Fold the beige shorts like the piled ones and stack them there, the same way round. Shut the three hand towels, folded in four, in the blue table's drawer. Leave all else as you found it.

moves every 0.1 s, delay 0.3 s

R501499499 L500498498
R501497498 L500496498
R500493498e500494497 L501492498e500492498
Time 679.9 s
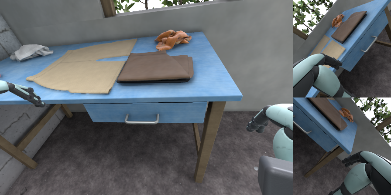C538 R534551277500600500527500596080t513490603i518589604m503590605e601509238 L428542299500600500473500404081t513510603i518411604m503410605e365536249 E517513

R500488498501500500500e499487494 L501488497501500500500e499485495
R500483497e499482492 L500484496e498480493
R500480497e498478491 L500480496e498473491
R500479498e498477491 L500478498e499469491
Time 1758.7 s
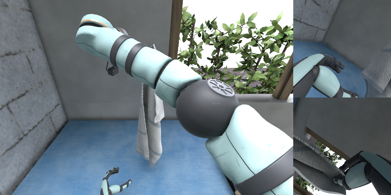C527 R503520375593526525474500597000t515532604i518543604m503538605e521528297 L475629335563527573575500434060t513497605i518424605m503424605e447631217 E500526

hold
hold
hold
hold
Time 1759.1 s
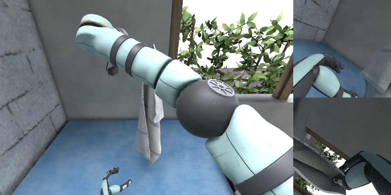C527 R503520375593526525474500597000t515532604i518543604m503538605e521528297 L475629335563527573575500434060t513497605i518424605m503424605e447631217 E500526

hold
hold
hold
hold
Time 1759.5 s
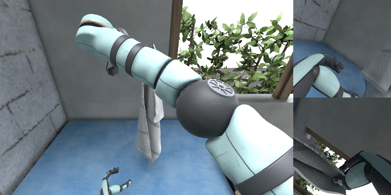C527 R503520375593526525474500597000t515532604i518543604m503538605e521528297 L475629335563527573575500434060t513497605i518424605m503424605e447631217 E500526

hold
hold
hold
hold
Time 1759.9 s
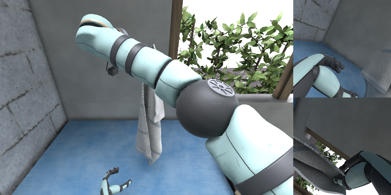C527 R503520375593526525474500597000t515532604i518543604m503538605e521528297 L475629335563527573575500434060t513497605i518424605m503424605e447631217 E500526

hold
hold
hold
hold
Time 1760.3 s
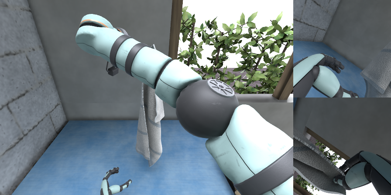C527 R503520375593526525474500597000t515532604i518543604m503538605e521528297 L475629335563527573575500434060t513497605i518424605m503424605e447631217 E500526

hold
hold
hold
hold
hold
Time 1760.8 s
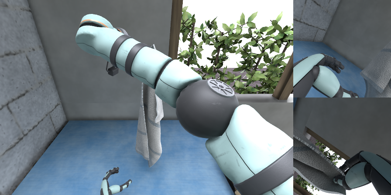C527 R503520375593526525474500597000t515532604i518543604m503538605e521528297 L475629335563527573575500434060t513497605i518424605m503424605e447631217 E500526

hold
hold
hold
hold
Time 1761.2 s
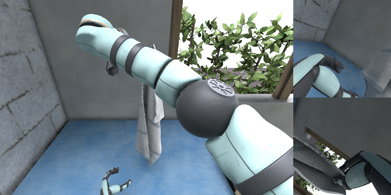C527 R503520375593526525474500597000t515532604i518543604m503538605e521528297 L475629335563527573575500434060t513497605i518424605m503424605e447631217 E500526

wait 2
R501499498501501501500
R502499498503502502500
R503498497505503504500
R503498497505503506500
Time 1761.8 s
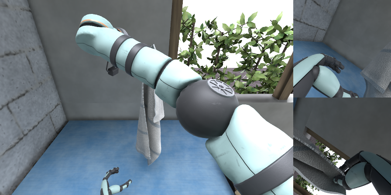C527 R503520375593526524475500597000t515532604i518543604m503538605e521528296 L475629335563527573575500434060t513497605i518424605m503424605e447631217 E500526

R503499496506503506500
R503499496506504505500
R503499497506504506500
R503498496506504506500
